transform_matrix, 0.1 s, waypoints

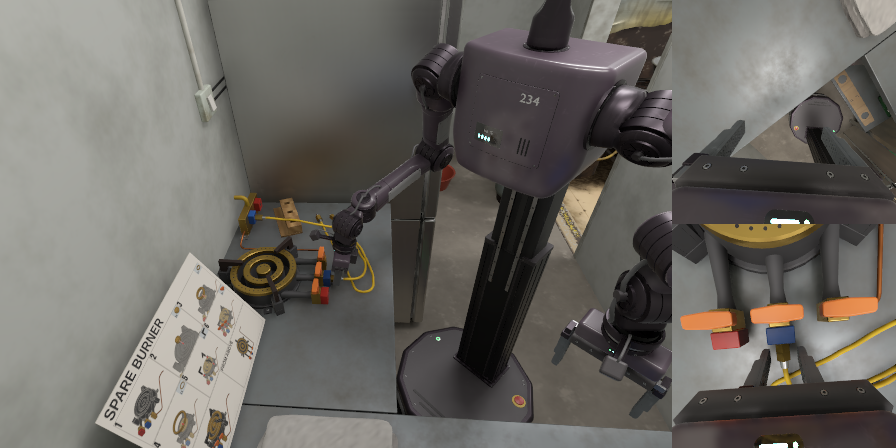R 345 -317 36, 13 -14 -98, -72 -70 0, 38. L 348 348 298, 0 0 -100, 0 -100 0, 110. Base. Camera 861 353 915, -48 -62 -62, -76 65 -5
right matrix: 0.682 -0.719 0.133 0.345 -0.705 -0.695 -0.138 -0.317 0.192 0.000 -0.981 0.036; gripper: 0.038
left matrix: 1.000 0.001 -0.002 0.348 0.001 -1.000 -0.002 0.348 -0.002 0.002 -1.000 0.298; gripper: 0.110
base: 0.000 0.000 0.000

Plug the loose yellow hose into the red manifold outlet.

right matrix: 0.680 -0.721 0.130 0.333 -0.707 -0.693 -0.142 -0.333 0.193 0.005 -0.981 0.086; gripper: 0.044
left matrix: 1.000 0.001 -0.001 0.349 0.001 -1.000 -0.001 0.346 -0.001 0.001 -1.000 0.298
base: 0.001 0.000 0.000
